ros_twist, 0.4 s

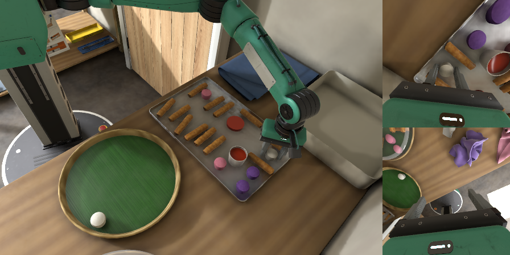R 568 -107 1052, 0 0 -100, 0 -100 0, 110. L 602 667 803, 0 -1 -100, -60 -80 1, 40. Base. Camera 889 240 1475, -54 28 -79, 38 92 6

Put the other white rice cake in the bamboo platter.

right_twist: {linear: {x: 0.000, y: 0.000, z: 0.000}, angular: {x: 0.00, y: 0.00, z: 0.00}}
right_gripper: {position: 0.110}
left_twist: {linear: {x: 0.001, y: -0.002, z: -0.003}, angular: {x: 0.01, y: -0.01, z: 0.00}}
left_gripper: {position: 0.036}
cmd_vel: {linear: {x: 0.000, y: 0.000}, angular: {z: 0.000}}
